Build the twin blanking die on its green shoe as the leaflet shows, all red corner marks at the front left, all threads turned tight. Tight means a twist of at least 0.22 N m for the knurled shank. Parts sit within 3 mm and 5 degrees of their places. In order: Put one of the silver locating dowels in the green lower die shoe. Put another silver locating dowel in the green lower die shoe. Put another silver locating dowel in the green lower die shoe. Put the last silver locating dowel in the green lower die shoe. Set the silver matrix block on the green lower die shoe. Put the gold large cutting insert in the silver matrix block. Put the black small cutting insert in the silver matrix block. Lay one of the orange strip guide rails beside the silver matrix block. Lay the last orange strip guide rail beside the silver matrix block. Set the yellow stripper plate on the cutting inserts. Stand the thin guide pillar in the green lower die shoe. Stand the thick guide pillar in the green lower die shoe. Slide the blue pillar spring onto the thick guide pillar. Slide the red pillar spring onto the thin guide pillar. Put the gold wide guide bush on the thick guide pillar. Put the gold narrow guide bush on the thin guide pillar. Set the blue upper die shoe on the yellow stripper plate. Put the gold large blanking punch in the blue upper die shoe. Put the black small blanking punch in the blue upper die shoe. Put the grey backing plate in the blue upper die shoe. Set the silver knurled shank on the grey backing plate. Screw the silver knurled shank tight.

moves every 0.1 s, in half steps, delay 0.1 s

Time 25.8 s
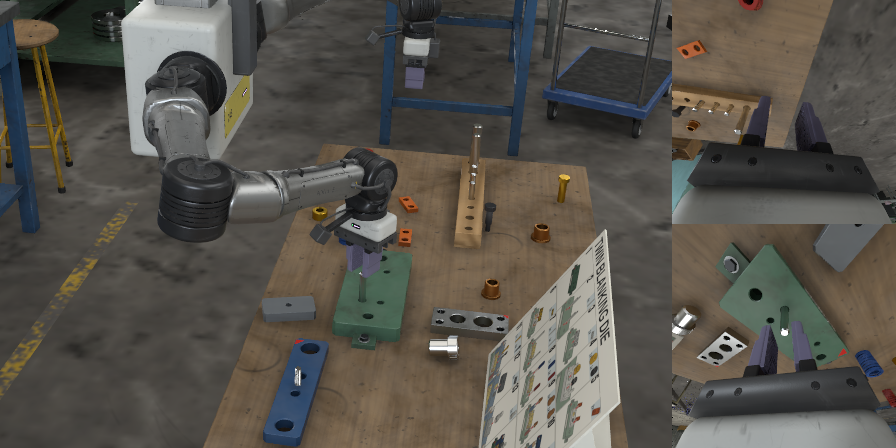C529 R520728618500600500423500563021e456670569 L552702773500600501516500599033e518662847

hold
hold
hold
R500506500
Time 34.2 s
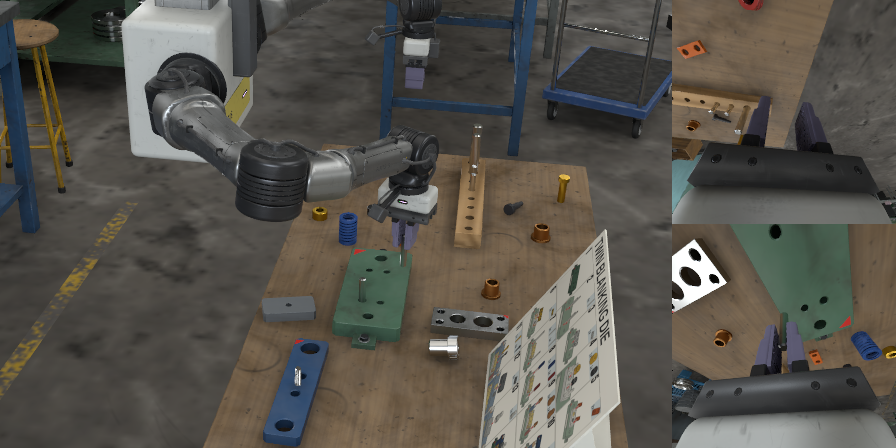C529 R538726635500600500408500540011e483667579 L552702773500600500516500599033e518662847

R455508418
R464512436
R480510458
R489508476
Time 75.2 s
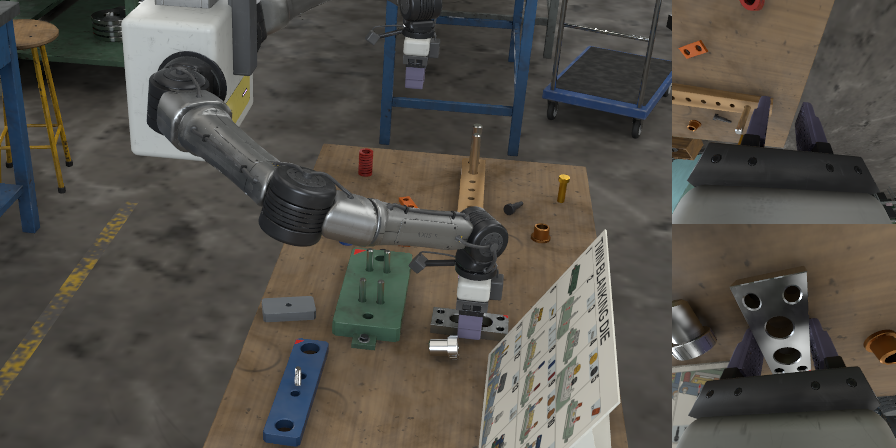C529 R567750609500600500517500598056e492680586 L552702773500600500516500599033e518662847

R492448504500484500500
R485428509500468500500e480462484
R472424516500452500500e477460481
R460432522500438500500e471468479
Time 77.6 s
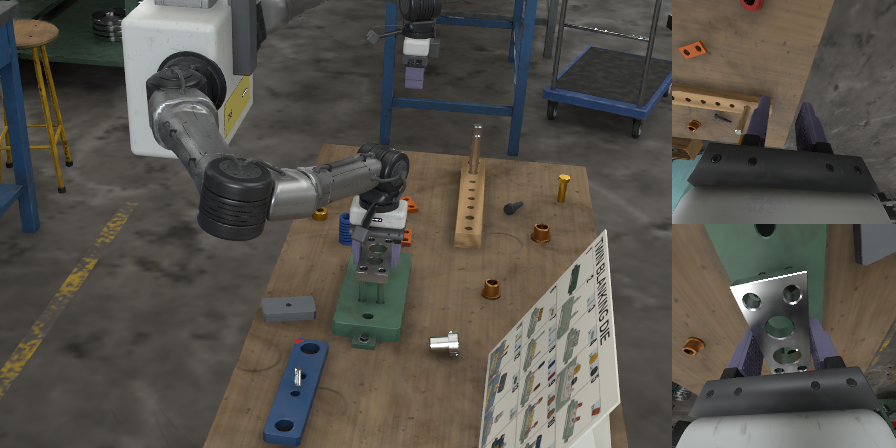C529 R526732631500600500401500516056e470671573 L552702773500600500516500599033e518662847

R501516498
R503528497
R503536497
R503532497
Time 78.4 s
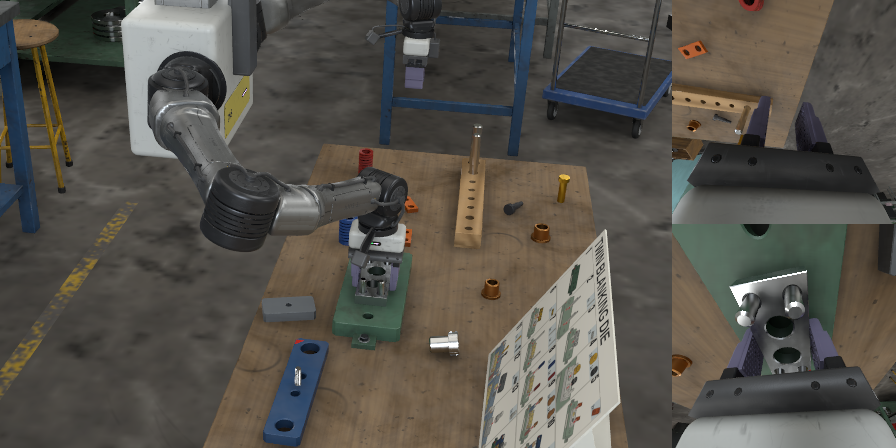C529 R526743631500600500401500516056e471676574 L552702773500600500516500599033e518662847

R500498497
hold
R500502497500500500510
R500502497500500500508
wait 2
R500498500
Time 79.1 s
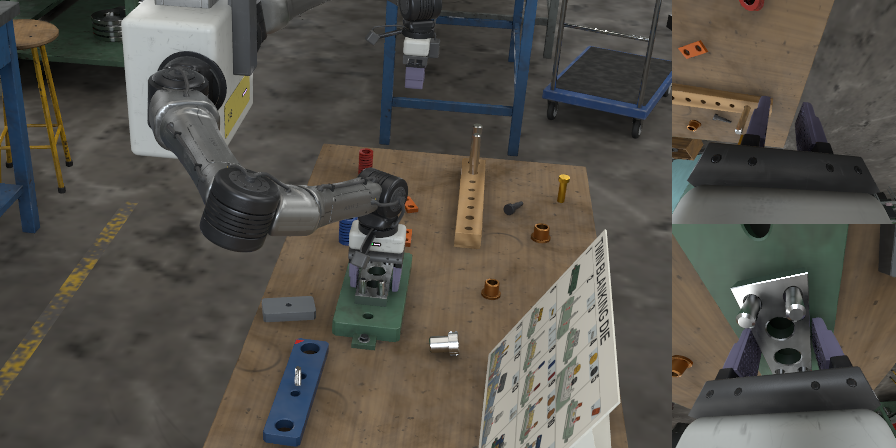C529 R526743630500600500401500516066e471676574 L552702773500600500516500599033e518662847

R502484501e501484498
R499464504e498480499
R492444522e504478501
R487434546500500500484
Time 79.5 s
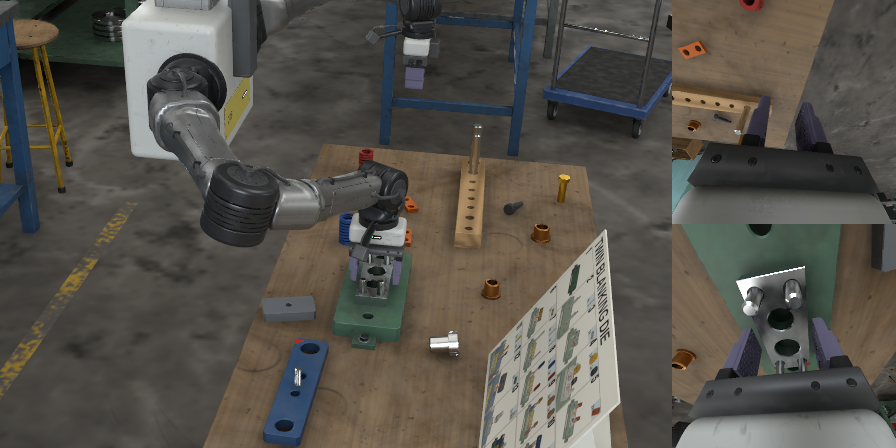C529 R526738631500600500401500516064e471674574 L552702773500600500516500599033e518663847

R481444575
R475458592
R469474603
R467482605
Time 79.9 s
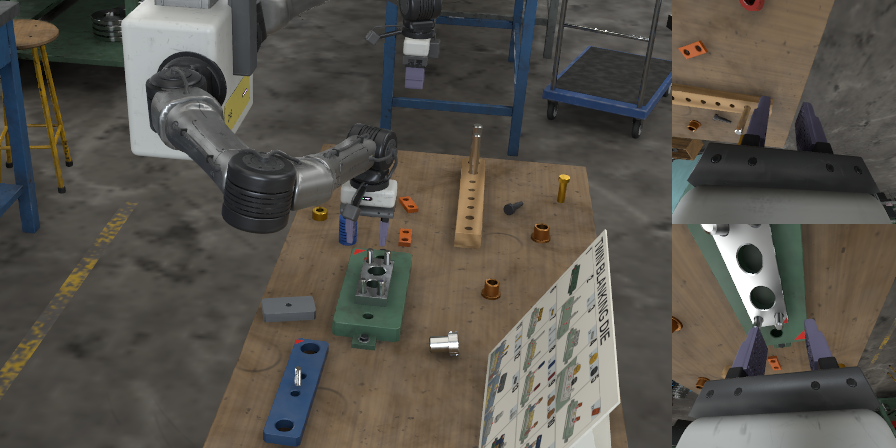C529 R522728647500600499401500516048e478670577 L552702773500600500516500599033e518662847

R467490605e584494552
R466496603e588494563
R465502605e590500570
R465506605e590510583
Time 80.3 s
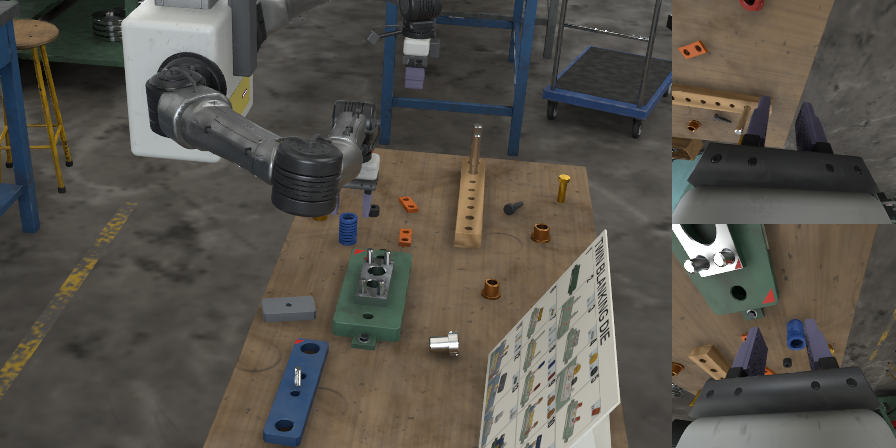C529 R514726669500600499401500516048e496669588 L552702773500600500516500599033e518662847

R463514604e586516594
R463518601
R462526598
R465536592
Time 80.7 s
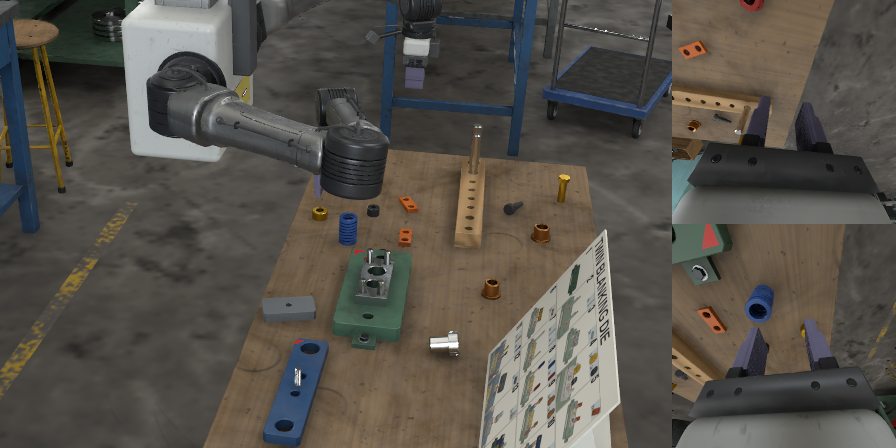C529 R507729690500600499401500516048e514672607 L552702773500600500516500599033e518662847

R470544576
R477548554
R487540528
R493528512
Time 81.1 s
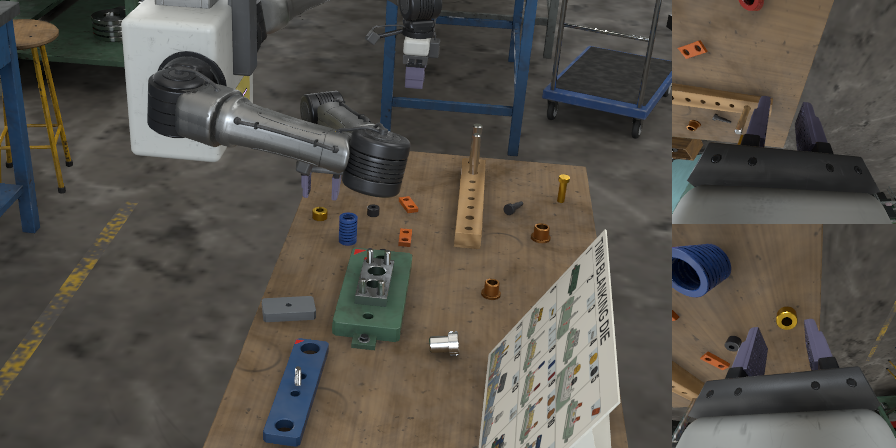C529 R501738705500600499401500516048e524680626 L552702773500600500516500599033e518662847

R499514502
hold
hold
R500500500
R500502500
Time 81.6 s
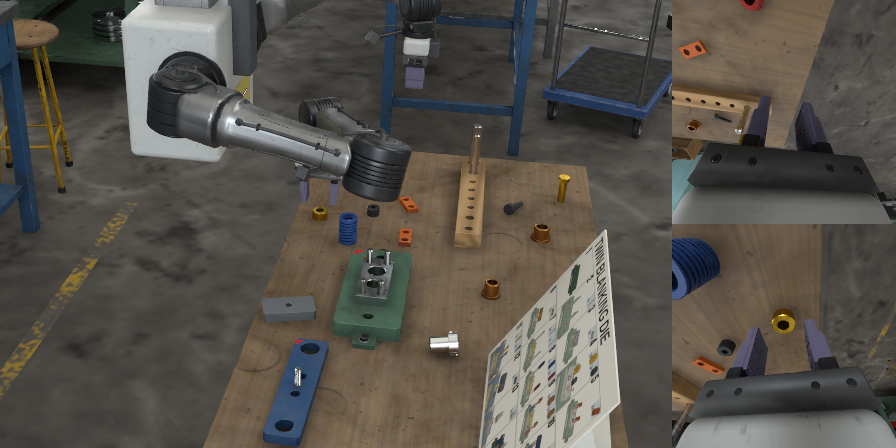C529 R500741705500600500401500516048e524684628 L552702773500600500516500599033e518662847

R502518501
R503534503
R503536503
R500526503
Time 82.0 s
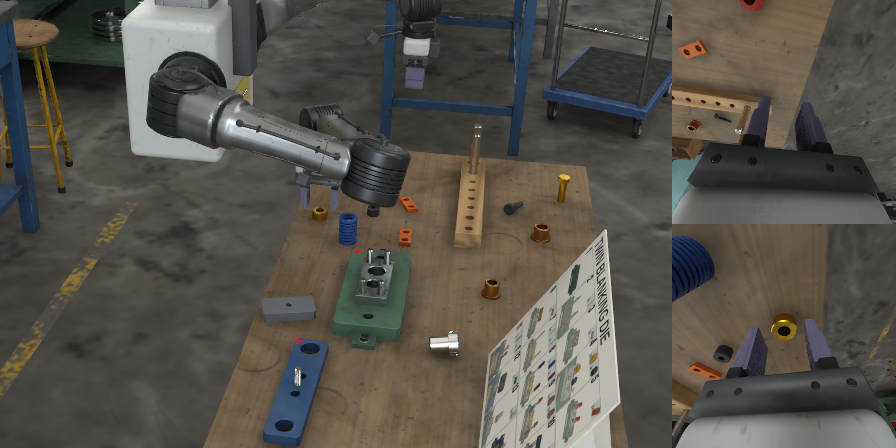C529 R501745706500600500401500516048e524686628 L552702773500600500516500599033e518662847

R500514500
hold
hold
R500498500502500501460
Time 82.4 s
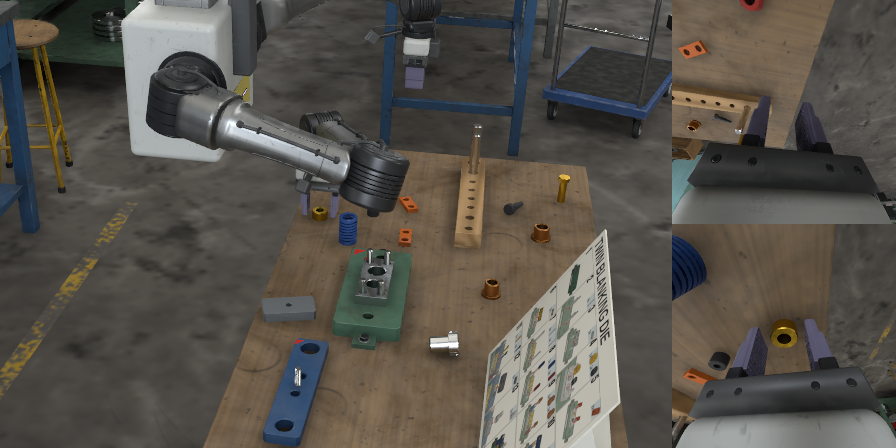C529 R501748706500600500401500516048e523689629 L552702773500600500516500599033e518662847

R500498500502500501460
R500500500500500500460
hold
R500500500500500500460
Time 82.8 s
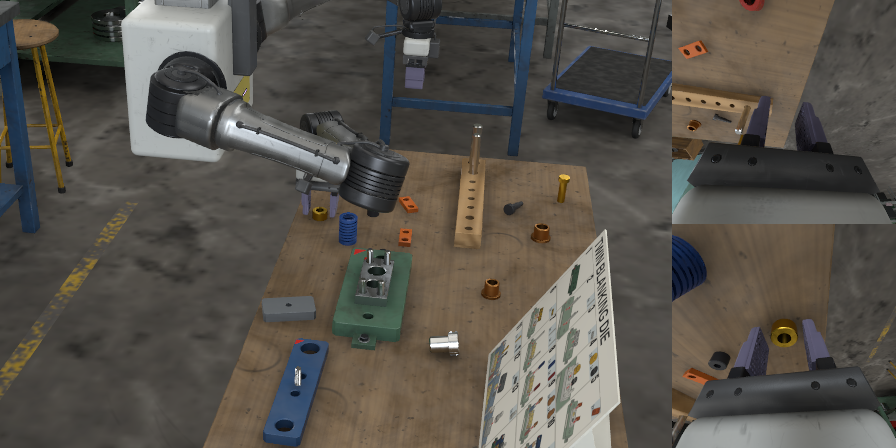C529 R501748706500600500401500516045e523689628 L552702773500600500516500599033e518662847

R500500500500500500464
hold
hold
R500498500
R500488500
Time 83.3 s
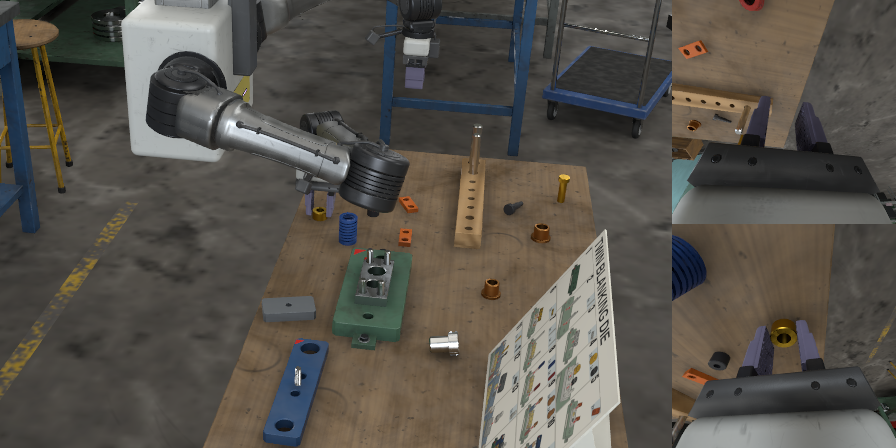C529 R501748706500600500401500516031e523689628 L552702773500600500516500599033e518662847

R501474498
R507454485
R513436467
R522434441
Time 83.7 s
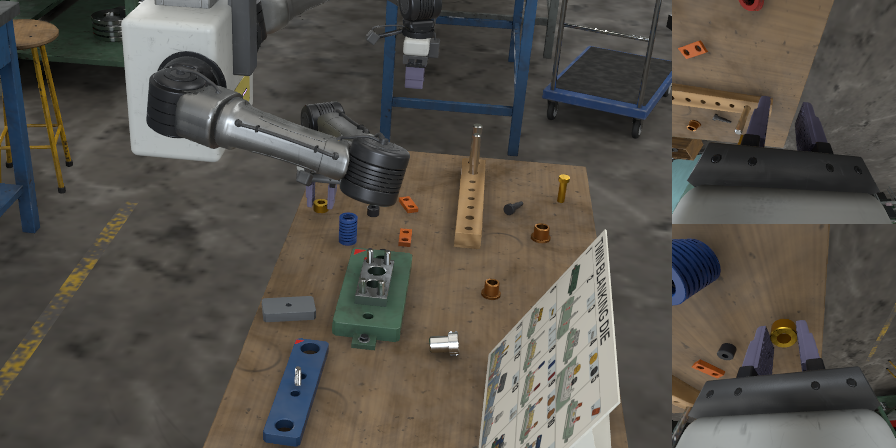C529 R502741704500600500401500516031e523685627 L552702773500600500516500599033e518662847

R528442423e459442411
R531452410e443444398
R534460407
R535468405
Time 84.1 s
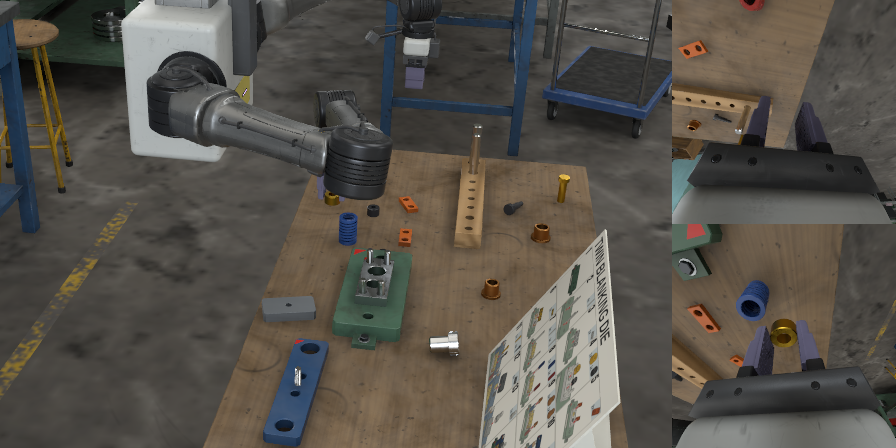C529 R508729688500600500401500516031e515673610 L552702773500600500516500599033e518662847

R536474404
R538480402
R538486402
R538492402
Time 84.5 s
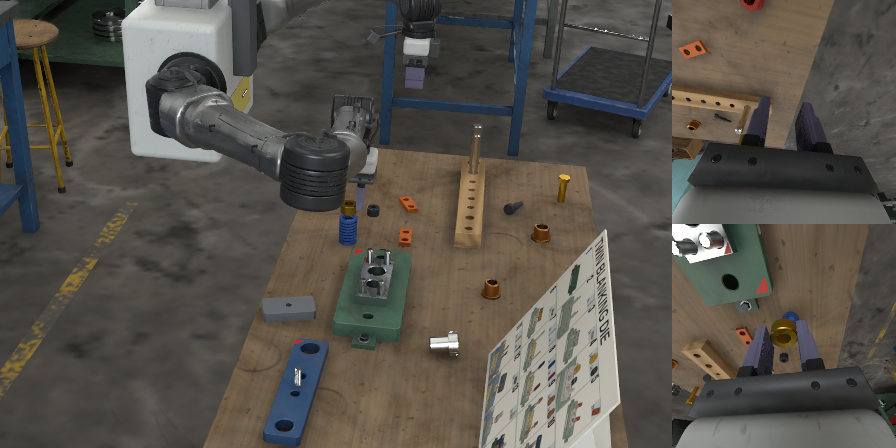C529 R515724667500600500401499515031e498668590 L552702773500600500516500599033e518662847

R536498401
R537506399e425500456
R535518405e436502464
R530530421
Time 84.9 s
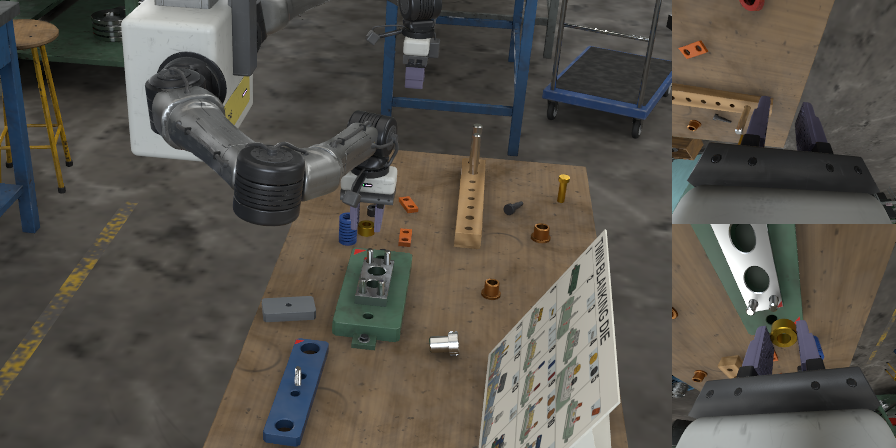C529 R523725647499600500401499516031e482668579 L552702773500600500516500599033e518662847

R522540443
R512536469
R504526488
R501512498
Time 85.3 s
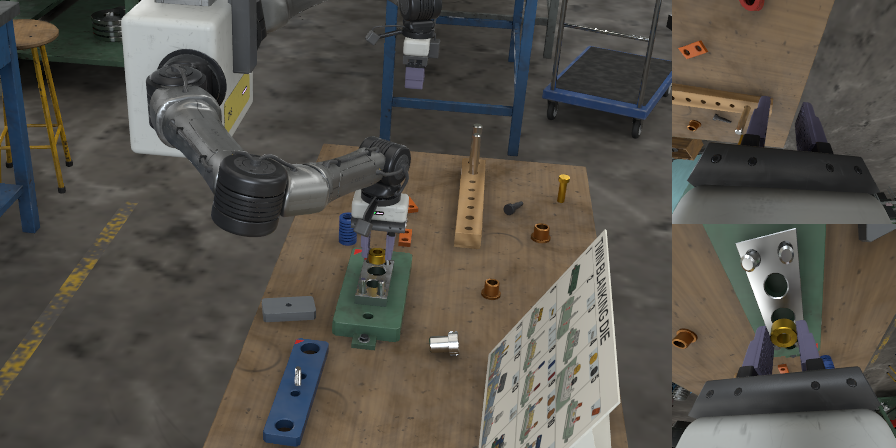C529 R527732636499600500401499516031e475671575 L552702773500600500516500599033e518661847

R500504500
hold
R500500500
R500502500
R500512500
R500522500
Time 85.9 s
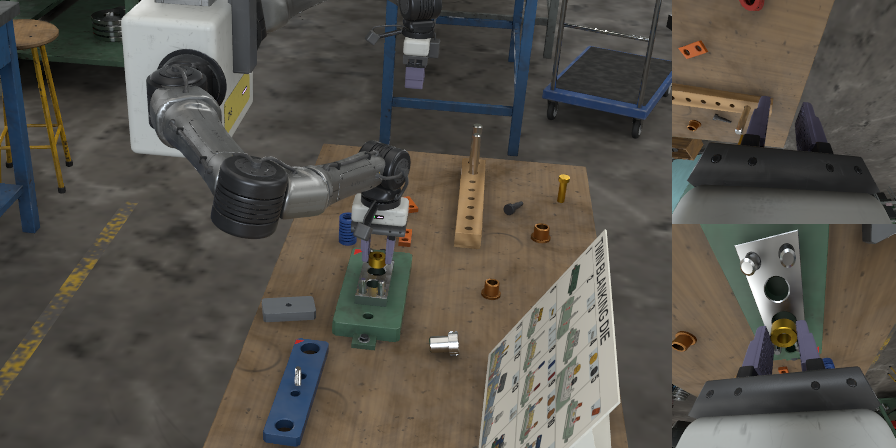C529 R527733636500600500401500516031e475671575 L552702773500600500516500599033e518661847

R500522500
R500518500
R500516500
R500518500
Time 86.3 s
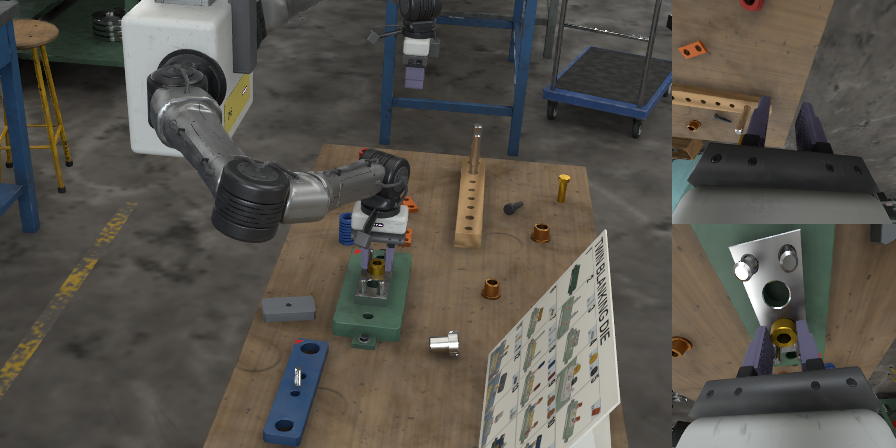C529 R527737636500600500401500516031e475673576 L552702773500600500516500599033e518661847

R500516497
hold
hold
hold
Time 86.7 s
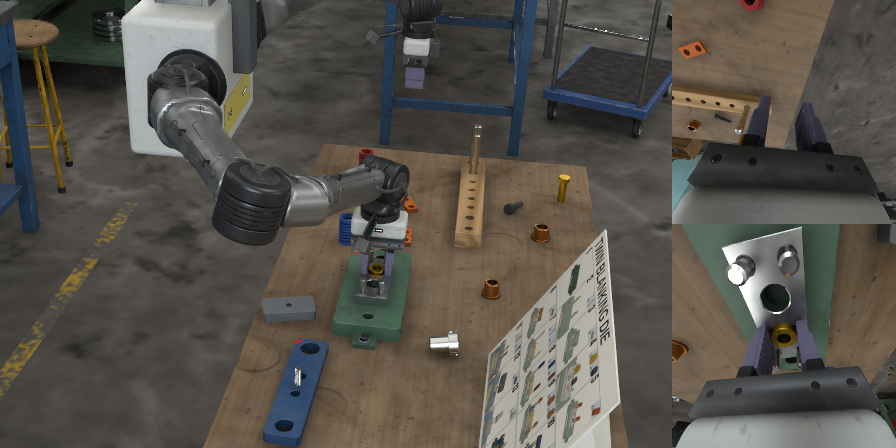C529 R527740636500600500401500516031e475674576 L552702773500600500516500599033e518661847

R500500500500500500510
R500500500500500500509
hold
hold
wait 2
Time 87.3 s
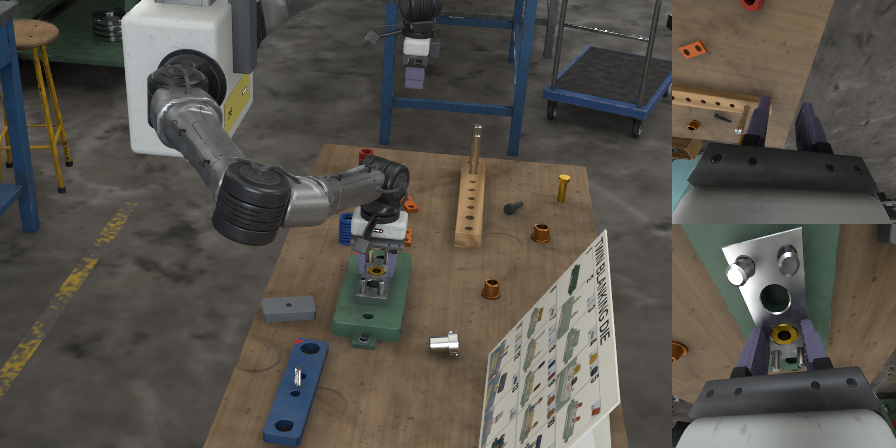C529 R527740636500600500401500516041e475674576 L552702773500600500516500599033e518661847

R500494500
R500470500
R501446506
R501440534
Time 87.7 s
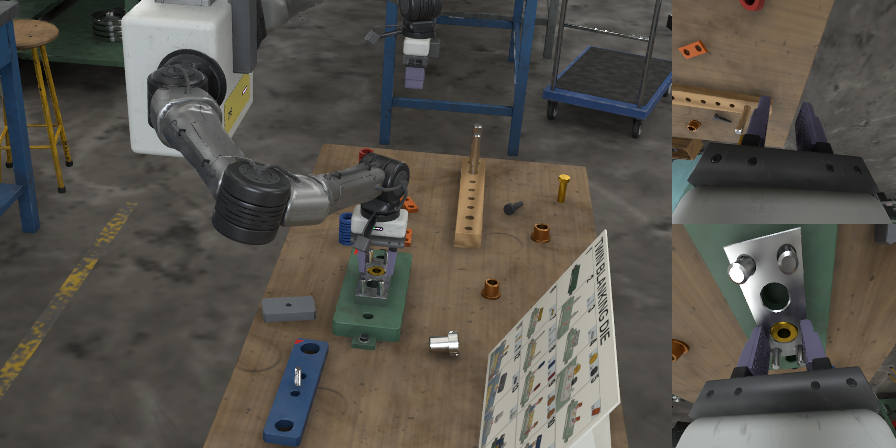C529 R527737636500600500401500516040e475673576 L552702773500600500516500599033e518661847

R502452571500500500503
R504472598e578486540
R503488608e588490553
R502498609e592496561
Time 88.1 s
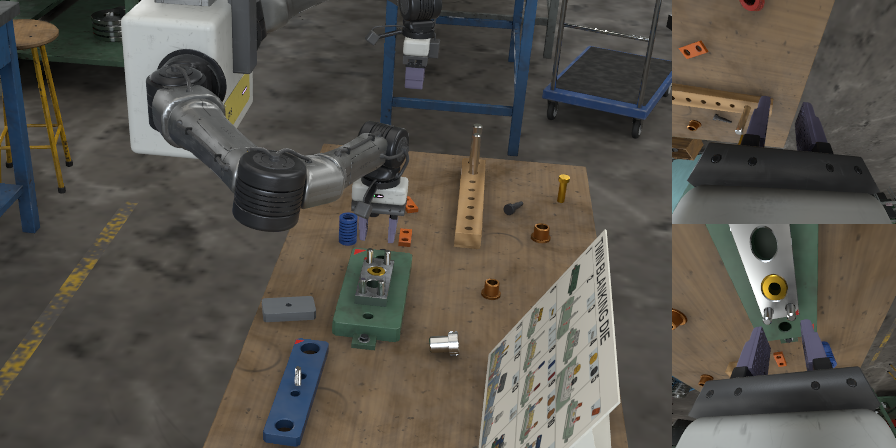C529 R527727649500600500401500516043e484670580 L552702773500600500516500599033e518661847

R502504609
R502508609
R502512609
R502516609
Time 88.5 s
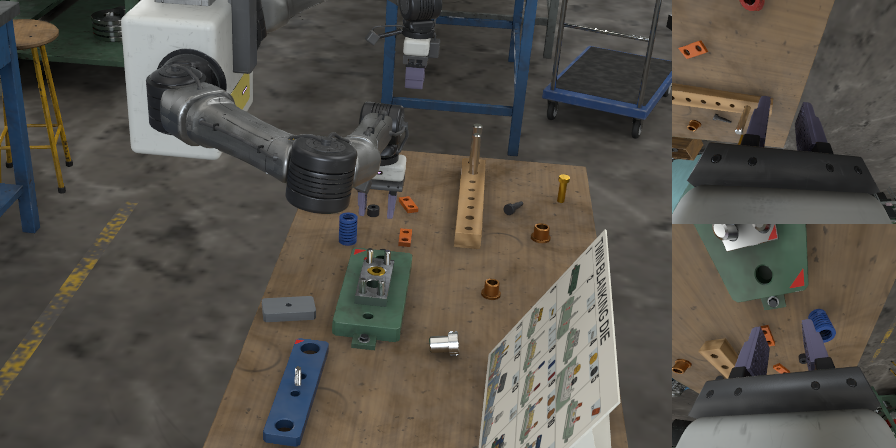C529 R528728672500600500401500516043e503670595 L552702773500600500516500599033e518661847

R502520609e571514593
R503524608
R503528602
R501534591
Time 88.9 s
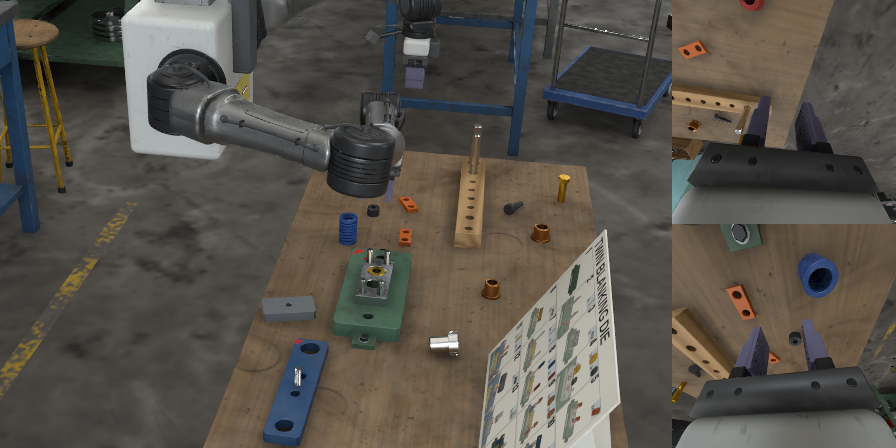C529 R528732694500600500401500516043e518674614 L552702773500600500516500599033e518661847

R501536572
R501532544
R501524521
R501514506
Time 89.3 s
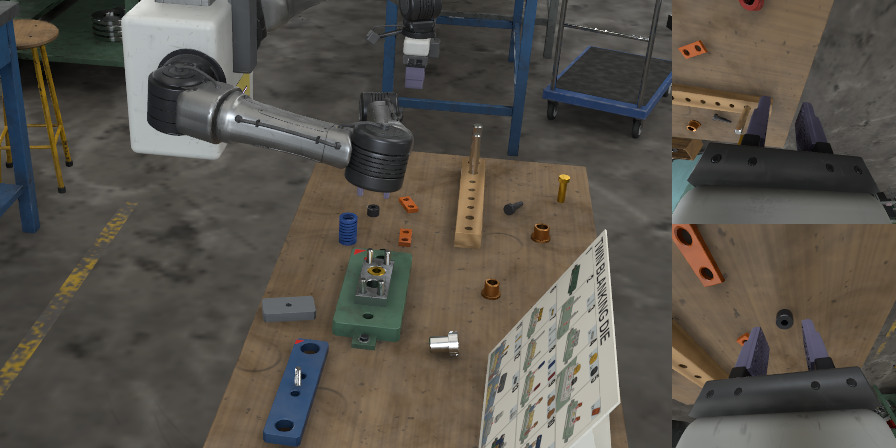C529 R528739710499600500401500516043e525680629 L552702773500600500516500599033e518661847

hold
hold
hold
R501518498
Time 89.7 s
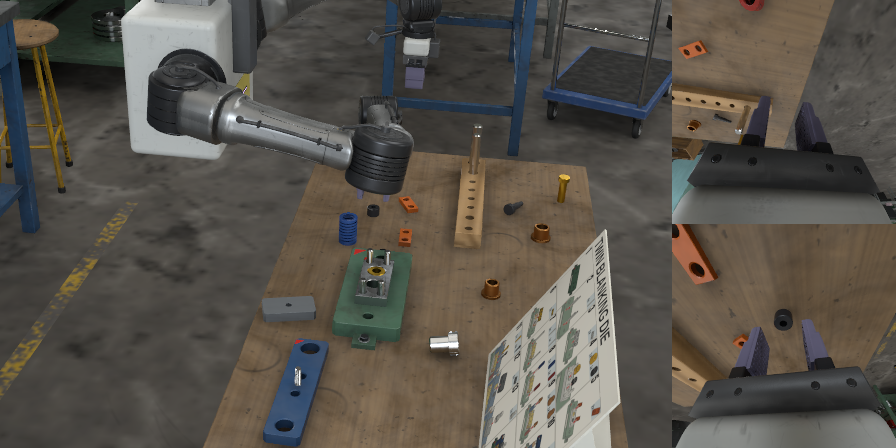C529 R528741711500600500401500516043e525681630 L552702773500600500516500599033e518661847

R501536498
R500538500498500499500
R500528500
hold
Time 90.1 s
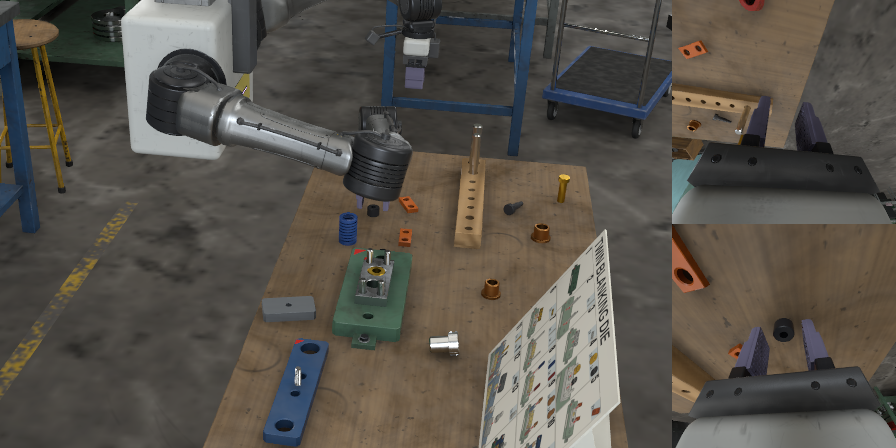C529 R529747711500600500401500516043e525684630 L552702773500600500516500599033e518661847

hold
R500500500
R500500500500500500460
R500500500500500500460
R500500500500500500460
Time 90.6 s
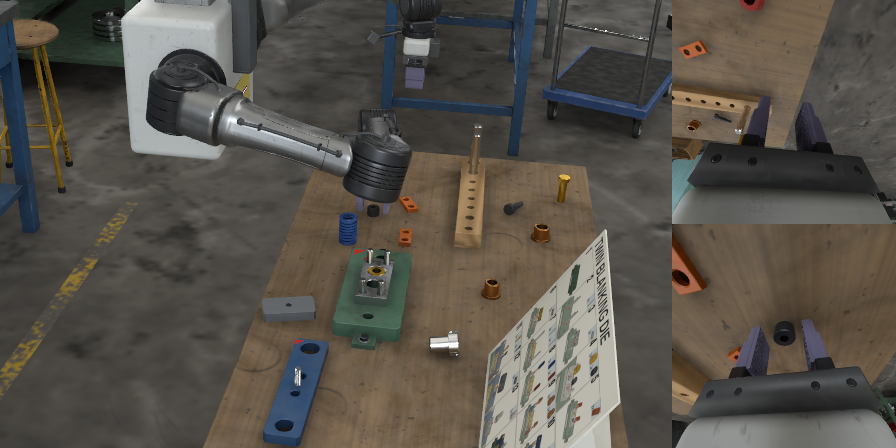C529 R529748711500600500401500516043e524685631 L552702773500600500516500599033e518661847

R500500500500500500463
hold
hold
R500494500
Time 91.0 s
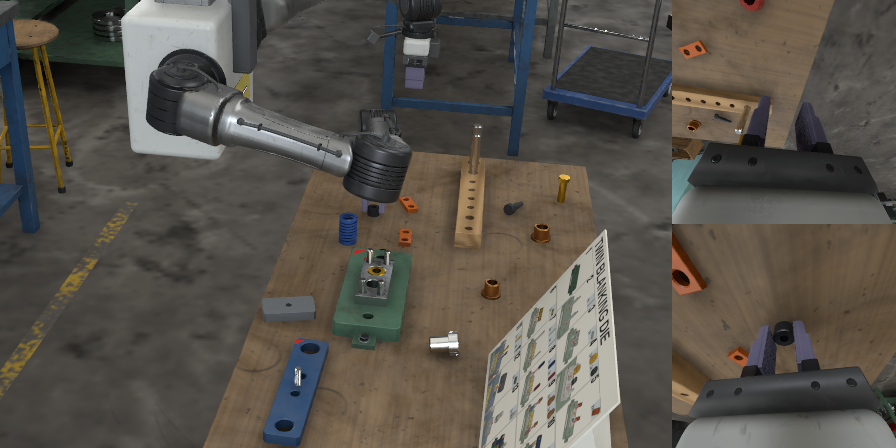C529 R529748710500600500401500516025e524685631 L552702773500600500516500599033e518661847

R500484500
R500468487
R499454466e492462463
R498446439
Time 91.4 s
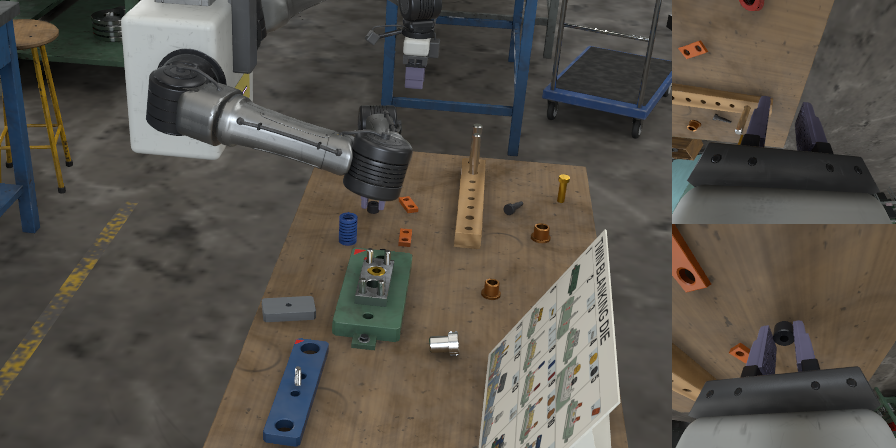C529 R529745710500600500401500516025e524683630 L552702773500600500516500599033e518661847

R497450418
R495460407
R496466402
R495470401
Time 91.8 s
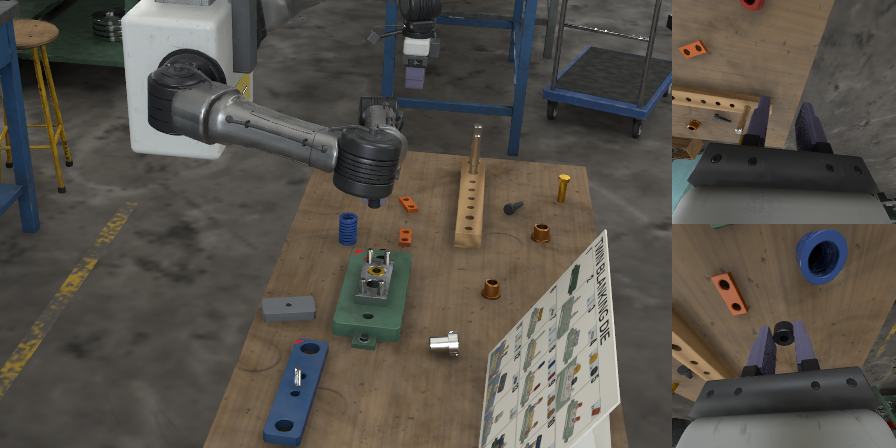C529 R528734694501600500401501516025e518675614 L552702773500600500516500599033e518661847

R496472399
R496476399e428474417
R494478398
R494482398
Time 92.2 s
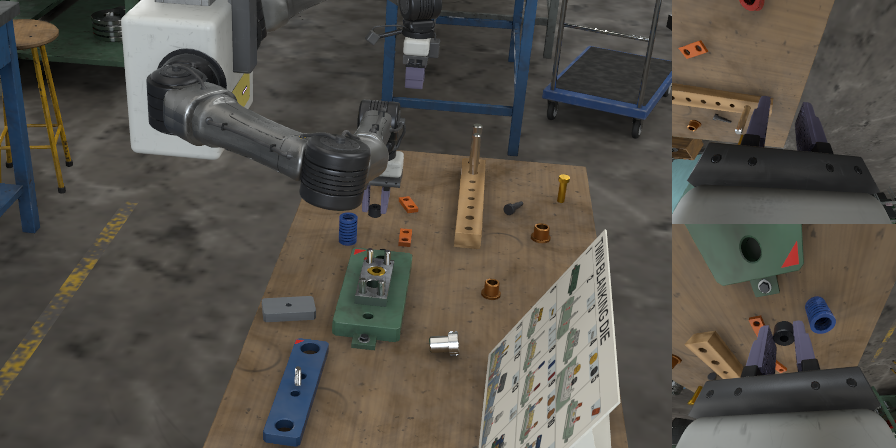C529 R527729673501600500401501516025e504671596 L552702773500600500516500599033e518661847

R496484399500500500500
R497490398
R496494397
R496500397
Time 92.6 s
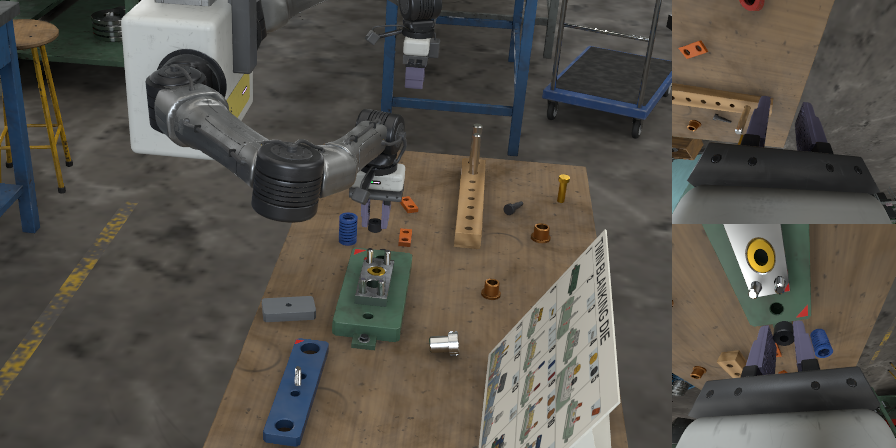C529 R526725652501600500401500515025e486669581 L552702773500600500516500599033e518661847

R496506399e416500461
R497518411e431504471
R498530432e451506481
R499534456
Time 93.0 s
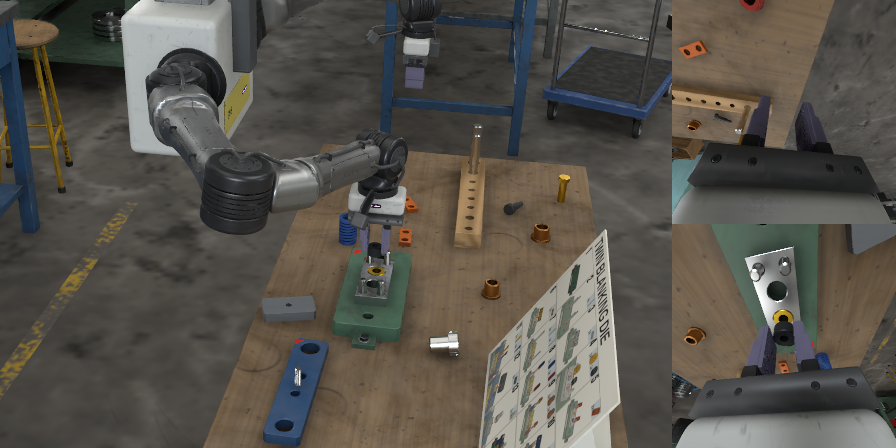C529 R526727631501600500401500515025e469669573 L552702773500600500516500599033e518661847

R499526479
R501516493
hold
R500502500
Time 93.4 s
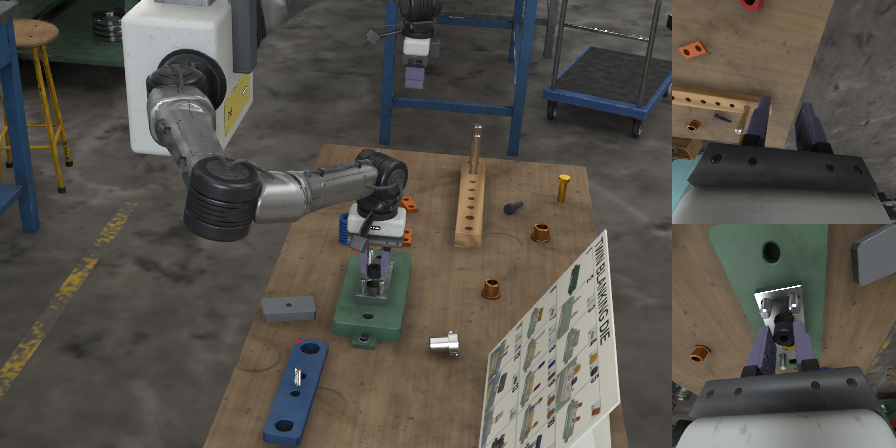C529 R525732625501600500401501516025e465671572 L552702773500600500516500599033e518661847

hold
hold
R499512502
R499524502502500501500
R499526502
